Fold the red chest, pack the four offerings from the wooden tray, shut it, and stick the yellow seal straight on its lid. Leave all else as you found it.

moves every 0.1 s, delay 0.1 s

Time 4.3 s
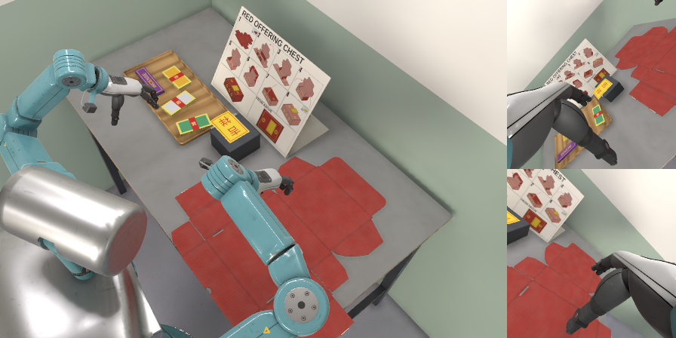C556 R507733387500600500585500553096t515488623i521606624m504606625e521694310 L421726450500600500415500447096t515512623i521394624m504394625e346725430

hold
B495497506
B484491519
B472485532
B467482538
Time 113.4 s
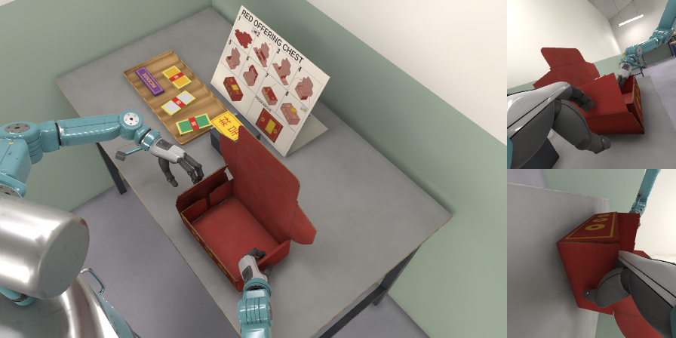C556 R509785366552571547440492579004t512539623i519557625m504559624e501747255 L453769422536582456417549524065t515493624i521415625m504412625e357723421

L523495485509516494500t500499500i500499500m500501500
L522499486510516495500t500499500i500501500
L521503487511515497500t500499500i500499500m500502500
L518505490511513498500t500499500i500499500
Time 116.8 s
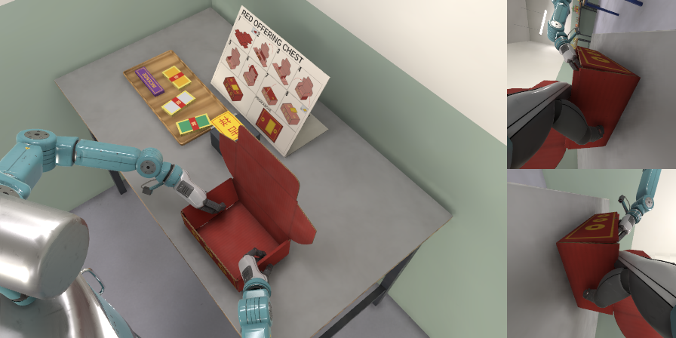C556 R509785366552571547440492579004t512539623i519557625m504559624e501746255 L471784415556578528439516577031t515472623i521428625m504425625e363728420

L500503506501500497500t501494499i500507499m500503500
L500502507t501494499i499509499m500503500
L500501507500499499500t500494499i499511498
L500501507501499499500t500493498i499513497m500503499
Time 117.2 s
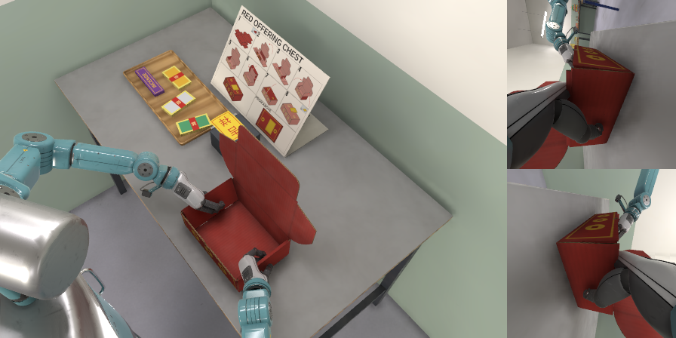C556 R509785366552571547440492579004t512539623i519557625m504559624e501747255 L471784416560574530439517578025t516468623i522428625m504429625e361729419

Lt501492498i499515497m500504499
Lt501492498i499515496m500505498
Lt502491498i499516496m500505499
Lt502490498i499516496m500505499
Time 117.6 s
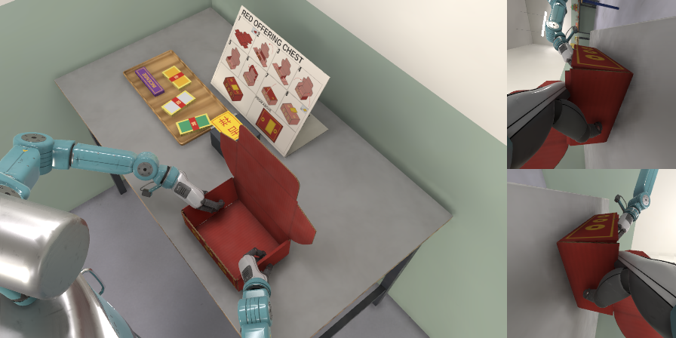C556 R509785366552571547440492579004t512539623i519557625m504559624e501747255 L471784416560573531439517577021t515466622i521430625m504430624e361730419

Lt502489497i499517496m500505499
Lt502488496i499517495m500506498
Lt502487496i499518495
L500501504t503486495m500506498
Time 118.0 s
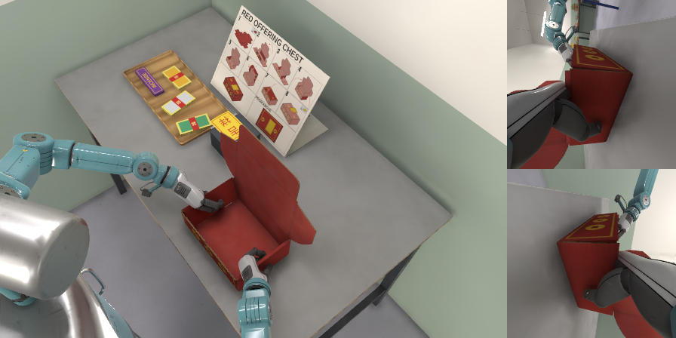C556 R509785366552571547440492580004t512539623i519557625m504559624e501747255 L471784416560573531439517577019t515465623i521431625m504432625e361729419

Lt503484495i499520494m500507498
Lt503483494m500508498
Lt503483494i499520494
Lt504482493i499520493m500508497
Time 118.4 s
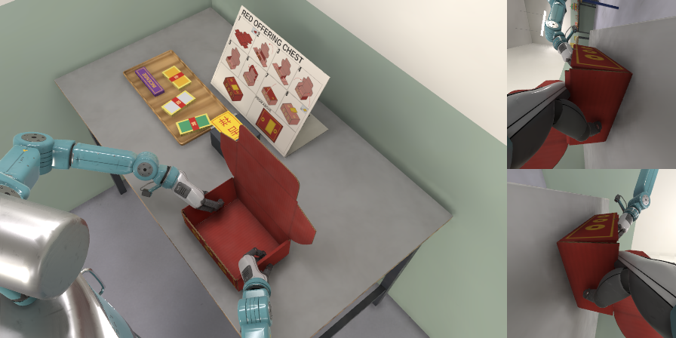C556 R509785366552571547440492580004t512539623i519557625m504559624e501747255 L471784417560574531439517577016t514464623i521433625m504433624e361729419

L501500504500500499500
Lt504480492i498520492
hold
hold
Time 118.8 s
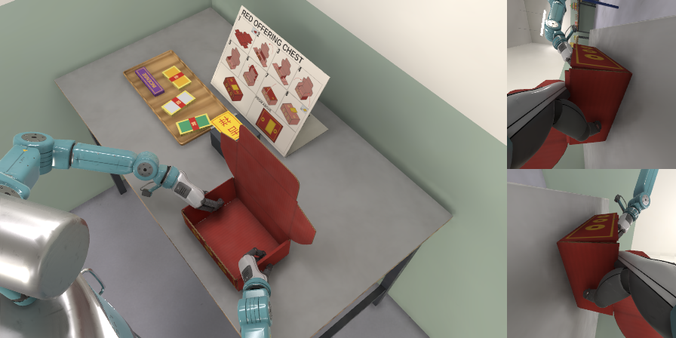C556 R509785367552571547440492580004t512539623i519557625m504559624e501747255 L471784417560574532438517577015t514463622i522434625m504434624e361729419

L500499503499500498500
L500498504496500496500
L500497504492500493500
L499495505490501491500
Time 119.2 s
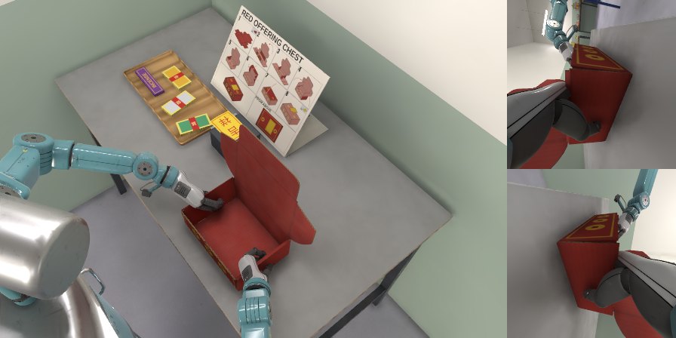C556 R509785367552571547440492580004t512539623i519557625m504559624e501747255 L471784417561574530438519576014t514463622i520435625m504434624e361730418

L499495505490501490500
L499495505493500493500e496512489
L500496504e498503497
L501498503503500501500
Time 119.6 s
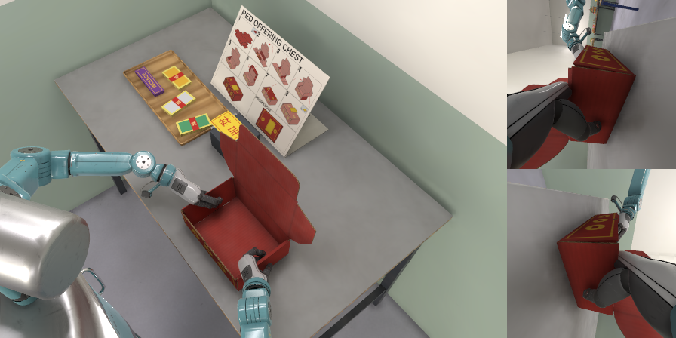C556 R509785367552571547440492579004t512540623i519557625m504559624e501747255 L470784417567571521441534573014t514464623i520436624m504434625e358736413

L502501502508501504500
L502502501510501506500t505481492m500509496
L503503500510500506500t504481492i500519493m500510496
L502502500507499503500
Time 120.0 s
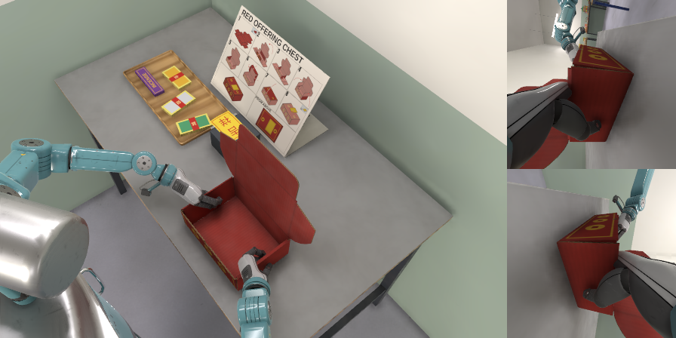C556 R509785367552571547440492579004t512540623i519557625m504559624e501747255 L470784418563573527440524576011t515462622i520437624m504435624e360731417

hold
hold
hold
L501500501496500497500
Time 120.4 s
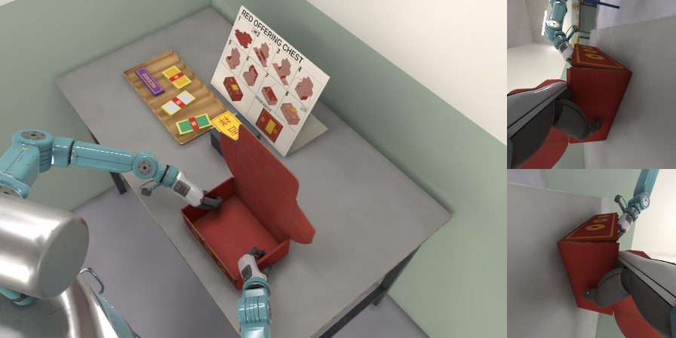C556 R509785367552571547440492580004t512540623i519557625m504559624e501747255 L470784418560573531439518577009t516462622i520439624m504437623e361728420

L501499501492500493500
L500497502490500491500t503480492i500516494m500506498
L500496503490500491500
Lt503482493i499513495
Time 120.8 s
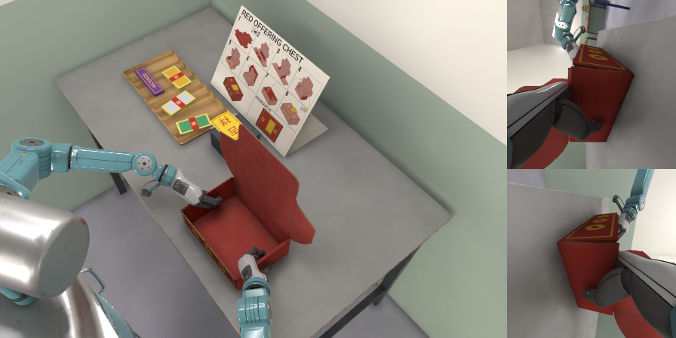C556 R509785367552571547440492580004t512540623i519557625m504559624e501747255 L470784418565572524440529575009t515463622i521440624m504437624e359733416

Lt504480492i499515494m500508497
L502500500505500502500m500508496
L503502500510500506500e507479516
L502503499511501506500
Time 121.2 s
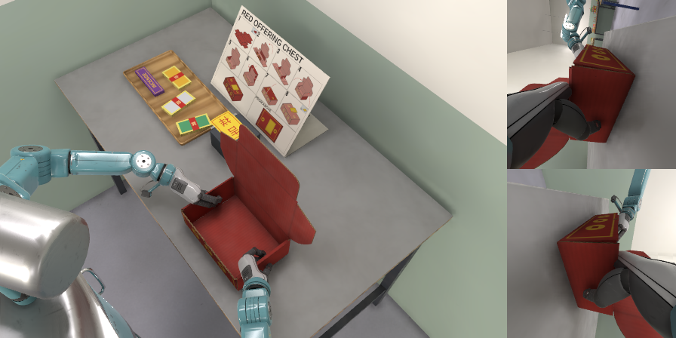C556 R509785367552571547440492579004t512540623i519557625m504559624e501747255 L470784418566571523440532574009t515462622i522440624m504436624e359735415

L501504498509500504500t502486496i498513496m500507498
L501506498507499500500t502486495i498513495
L500509497505499498500t502484494i499514495m501507498
L499511498504499497500t503479491i500514494m501507497
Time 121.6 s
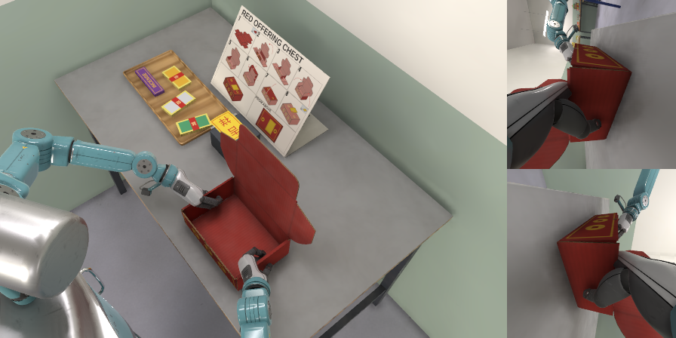C556 R509785367552571547440492580004t512540623i519557625m504559624e501747255 L470784418562572532439519577006t516461623i521442624m504439624e361727420

L499513498504500496500
L499515498504500495500t503476489i499514494m500506498
L499517497505501495500
Rt506525489i501481491m501492496 L498518497
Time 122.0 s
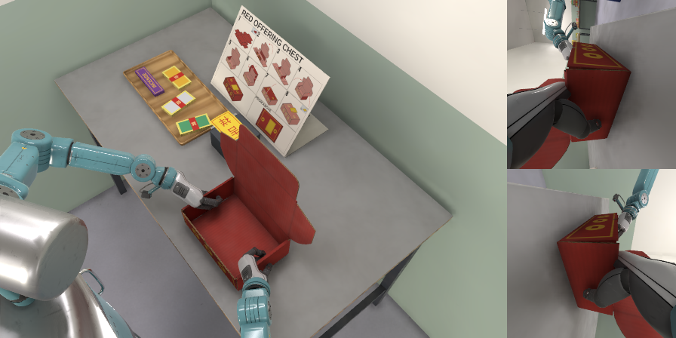C556 R509785367552571547440492580004t512540623i519557625m504559624e501747255 L471784418563570535437519575004t516461623i522443624m505440624e361727420

L498519496501500497500
R502502502499500500500 L500504499496499501500
Ri495482492m500492497
L503502499498499496500
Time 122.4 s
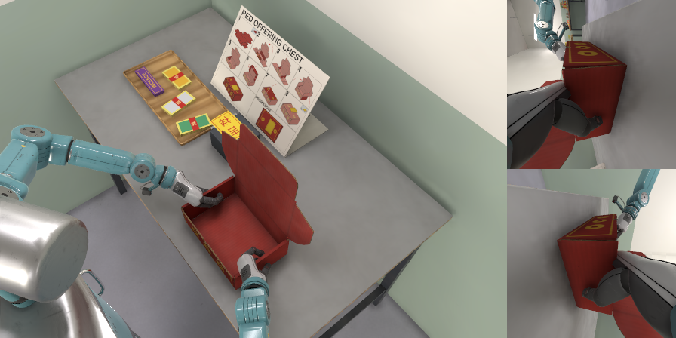C556 R508784367552571547441491580003t515541623i526558625m505560624e500748256 L470783421563566541440509579004t520457622i523439625m505437625e362724422

hold
hold
R503503498t504521491i499482493m500492497 L501503499
R502503499499500500500t503514495i499488496m500495498 L501504498t500481491i498515494m500508497
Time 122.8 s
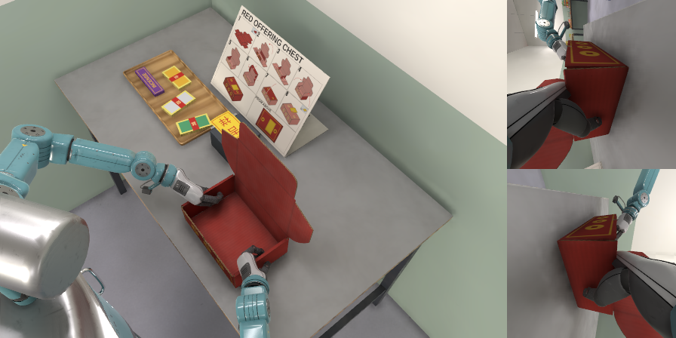C556 R508785368552572546440492580003t514541623i521559625m504561625e501747256 L471783421563567540438512578004t519458622i522440625m505437625e361725421

R501503499498500501500t501505498i499496498m500498499 L502505498t499482492i498515495m500507497
R501503499498499501500t500500499i499500500m500501500 L502506497i498514495
R501502500498499500500t500499500i500501500
R500501500497500499500t501500500 Lt500482492i498513495
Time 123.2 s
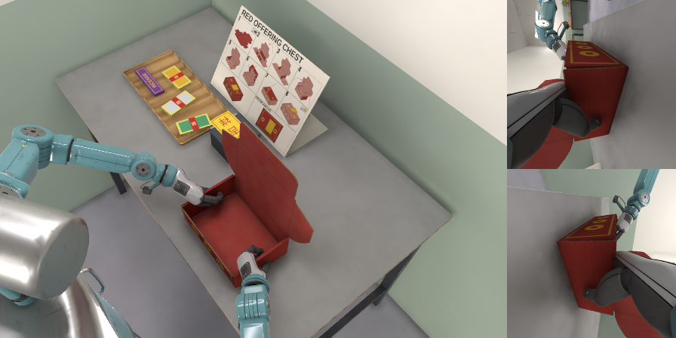C556 R508785368551573545440492580006t513540623i521560626m504561625e501747257 L471783421563567539438512578005t519459623i522440625m505438625e361726421

R500500501496500498500t501500500i500501500m500501500
R499497500496500498500t501498500i500502500m500503500 L502506498m500506498
R495490496497500498500t501490500i500507499m500508500
R488482492498500499500t502487500i500507499m500506500
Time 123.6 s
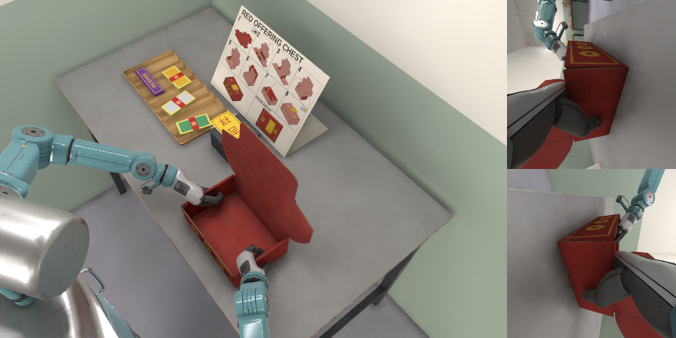C556 R508784368553574541440498580009t513538623i521562626m504563625e502746259 L471783421563567539439512578005t519459623i521440625m504438625e361726421

R479471486t501491501i500504500m500503500 Li500512496
R473463485499500501500t501498501i500499500m500497500
R473464500498500505500t500501501i500497500
R478469520497501511500t500502500m500498500
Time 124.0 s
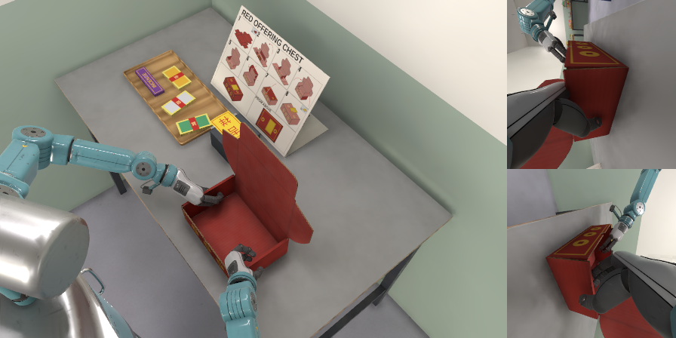C556 R500773362553574540440500580025t515527624i521568625m504568625e502746256 L471783421563567539439512578005t519459623i522440625m504438625e361726421

R485478540496502515500i500499500
R490485550495502518500t501506499i500497500m500499500
R491488555495502519500t500501500i500499500m500498500
R491489556496502518500t500503500i500496500m500496500
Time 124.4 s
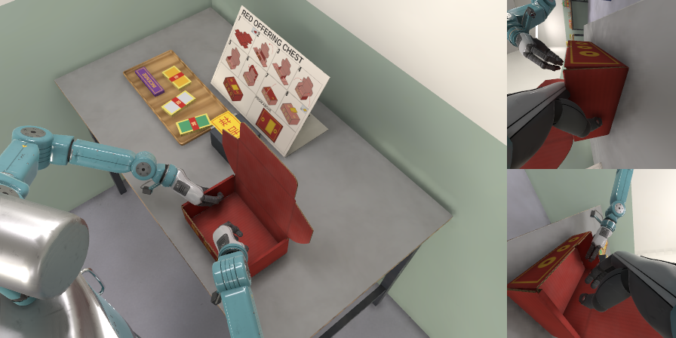C556 R492763375539586534443493582020t515530624i521565625m504566625e503744274 L471783421563567539439512578005t519459623i522440625m504438625e361726421

R492491555497502517500t500502500i500496500m500496500
R492494554499502516500t500503500i500496500m500496500
R492498553501503515500t500503500i500495500m500496500
R491503552504504512500t500503500i500495500m500496500e485481537
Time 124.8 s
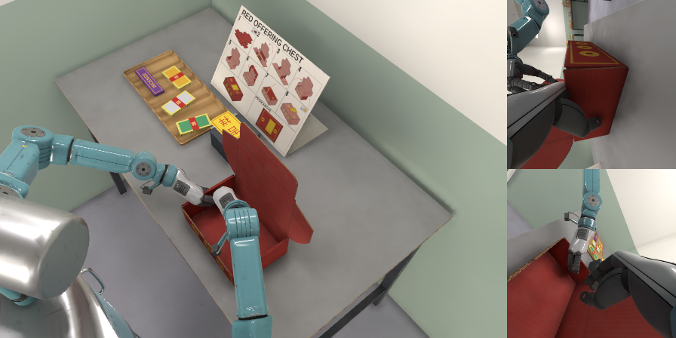C556 R486759398516594528448484584012t515533624i521560625m504561625e498737297 L471783421563567539439512578005t519459623i522440625m504438625e361726421

R491507551506505510500t500503500i500495500m500495500e489477533
R493509548507505509500t500503500i500495500m500495500e488476531
R496517535506504507500t500503500i500495500m500495500e487483523
R499522521504503503500t500503500i500495500m500495500e489491514
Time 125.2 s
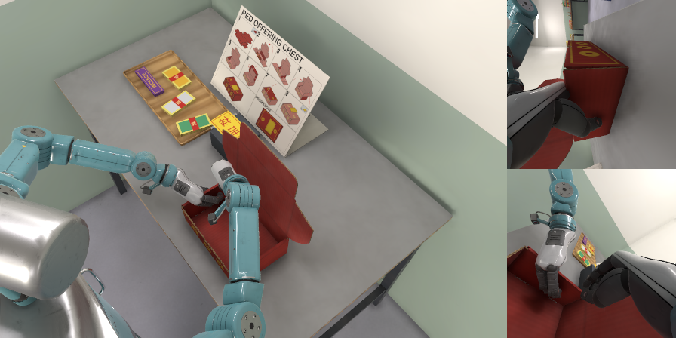C556 R481761419502594533457471585003t516537624i521555626m504556625e491728313 L471783421563567539439512578005t519459623i522440625m504438625e361726421

R501517509502502501500t500503500m500496500e494497506
Rt500503500
Rt500504500
Rt500502500i500498499
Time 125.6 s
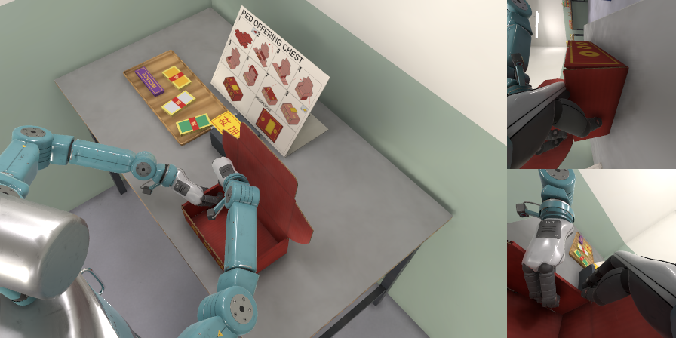C556 R480767425499593536461466586000t516539624i521551626m504551625e488725317 L471783421563567539439512578005t519459623i522440625m504438625e361726421

R501502501t500508497i499494497m500497498
Rt500503499i499496499m500499500
Rt500503499m500499500
L501507498t500484493i499510496m500505498
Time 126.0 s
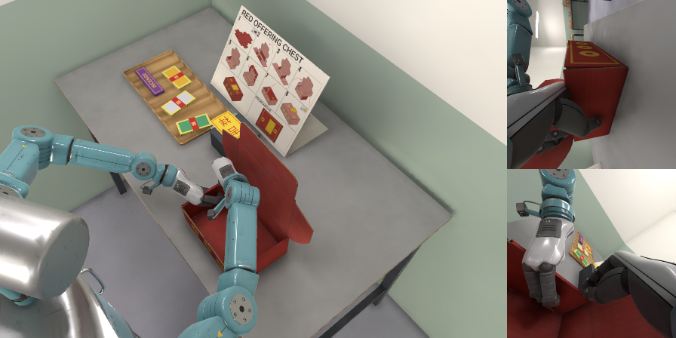C556 R480767425500593537461466586000t515541624i521551625m504549625e488725317 L471783421563567539439512578005t519459623i522440625m504438625e361726421

R500501503500501500500 L501509498503500496500t500485494i499510497m500504499
R500502504e499496504 L501510498t499486494i499509497
R500505504e499495503 L501511498504501496500t498488495i499510496m500505498
R501507502e500497502 L502513498
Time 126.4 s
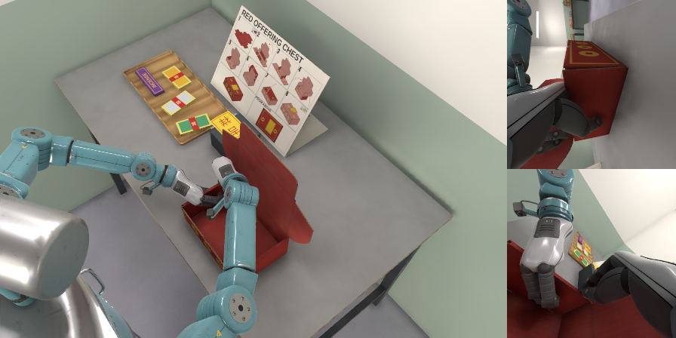C556 R480767425500593537461466586000t515541624i521551626m504549625e488724317 L471784421564566539438513578005t519459623i522440625m504437625e361727420

R501508501e500499501 L501514498505501495500t499489496
R502507501e500500501 L501515498
R502507502e500500501 Lt499489496i499510497
R501507503e500499501
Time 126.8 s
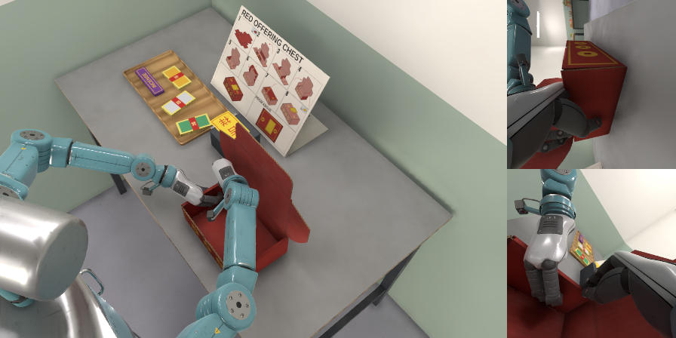C556 R480770425500593537461466586000t515541624i521551626m504549625e487724318 L471784421564565540439513578005t518459622i522440625m504438625e360727420

R501507502e500499501 Lm500504498
R501508501e499500501 Lt499490496
Re499500500
hold
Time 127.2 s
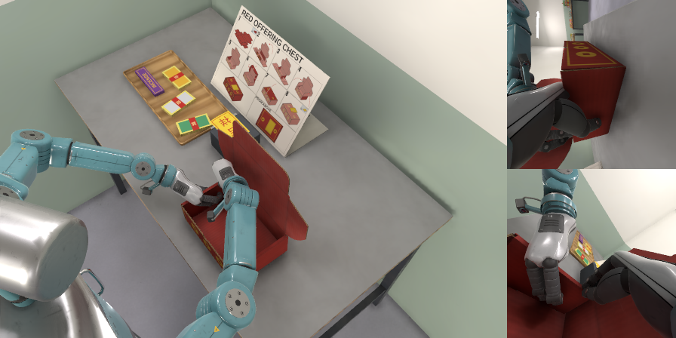C556 R480770425500593537461465586000t515540624i521550626m504549625e487723318 L471784422564566539438513578005t517459622i522440625m504437625e360728420

Ri500498499
Rt501503499
hold
Ri500495498
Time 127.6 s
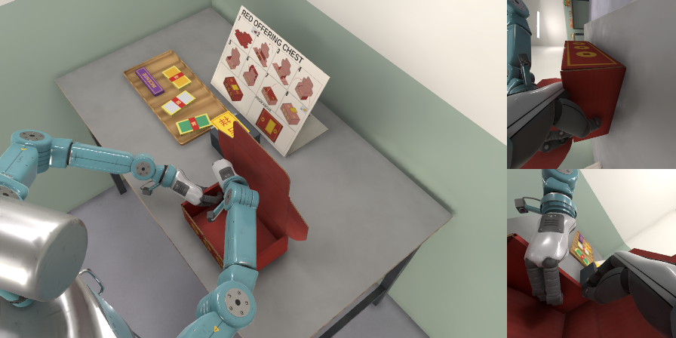C556 R480770425500593538461465586000t515540624i521551626m504548624e488723318 L471784422564566539438514578005t517459622i522440625m504438625e360728419

R501505501t501508497i500491497m500498500 L502513496505501496500
R502495501t502515494i499487495m500496498 L503511496504502498500
R502484498t502516494i498486495e517487495 L503510495503503500500t500491497i499509497
R504477490498502500500t502511496i498492497m500499499e531477488 L503508495502504501500t500493498i499507498m500503499e505502500
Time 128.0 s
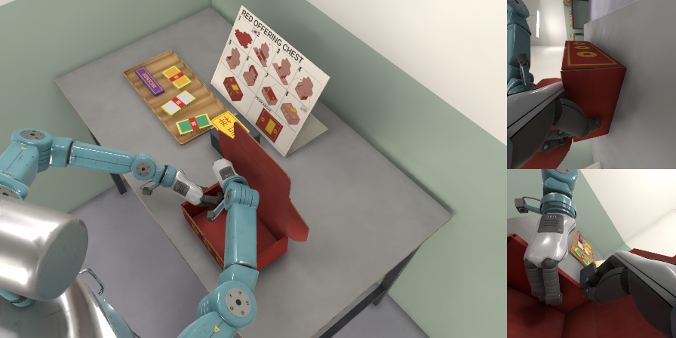C556 R480769425500593537461466586000t515541624i522549625m504548625e488722318 L471784421563567539438513578005t517459622i522440625m504438625e361727420

R506480478495504500500t501504499i499499499m500503500e537474480 L503506495501504502500t500495498i499505498m500502499
R506486470494506501500t501494501i501510501m500508501 L503504495501504503500t500498499i500501500m500501500
R506490466493507501500t501498501i500508502m500505501 L502502496502503503500t501499499i501499500m500499500
R506491465493507500500t501494500i500509500m500509501 L502500496504502503500t501499499i501498500m500498500
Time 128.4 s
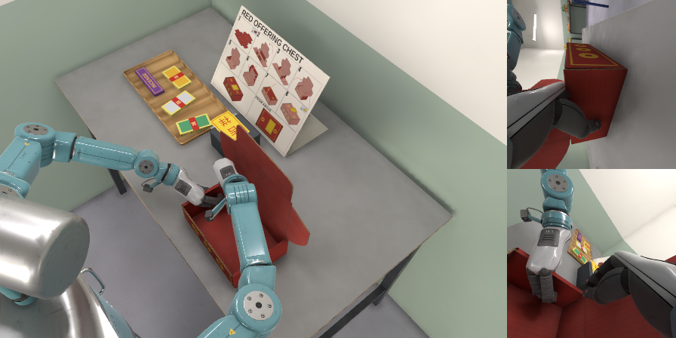C556 R482761417503595532466471589000t514541624i522550626m504551624e502713311 L471784421561570536441509580007t515461623i521441625m504439624e363724422

R506491465493507500500t501498500i499502499m500503500 L501498496505501503500i500499500
R506493464494508501500t500493500i499506499m500507500 L497493494505500503500t501499500i500499500m500498500
R506495463494508501500t500498500i500502500m500502500 L491486492504499503500t501503500i500496500m500496500
R506498462494509502500t500493500i500507500m500507500 L481475486t500509501i500495500m500496501
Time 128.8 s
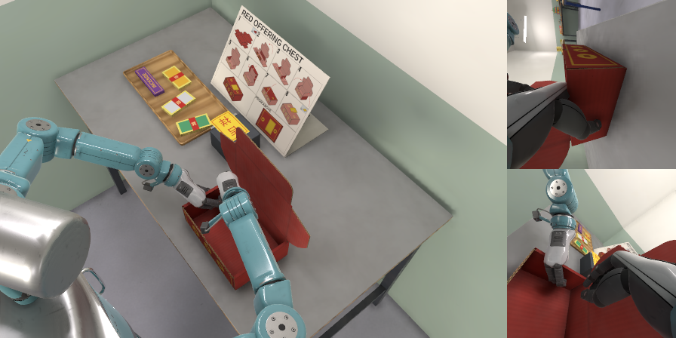C556 R486758402506597523476479595007t515536624i521557625m504558625e512710300 L471783419558571540442502581009t516462623i522438625m504437624e364721424

R507500461495510502500t500498500i500502500m500502500e514498471 L472466481m500499501
R507502460496511502500t500493500i500507500m500507500e513500469 L468462479t499508501m500499500
R507503459496512502500t500498500i500502500m500502500e511503468 L468464480498498501500t499506501i500498500m500498500
R508505459496512503500t500493500i500507500m500507500e509504468 L474474488494493502500t499505501i499498500
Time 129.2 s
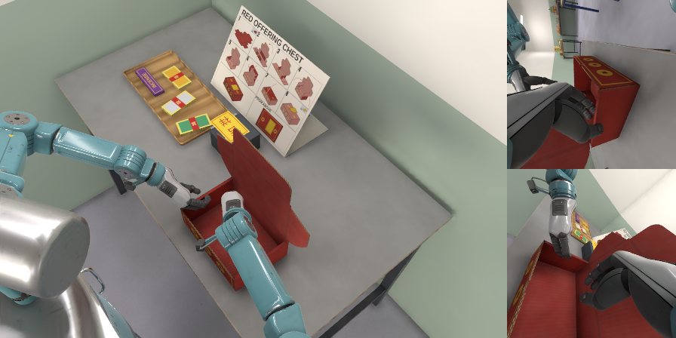C556 R489757385507599515490485598017t515530624i521563625m504563625e518709288 L461770412557571542441499581022t516470623i522433625m504434625e353715423

R508504459497512503500t500498500i500502500m500502500 L481484497491488504500t500504500i499497500m500497500
R508504459497512503500t500493500i500507500m500507500 L486493503489486504500t500504500i500497500m500497500
R507504459496512503500t500498500i500502500m500502500 L489497506489485504500
R507504459496512502500t500493500i500507500m500506500 L491499507489485505500t500504500i500497500m500497500
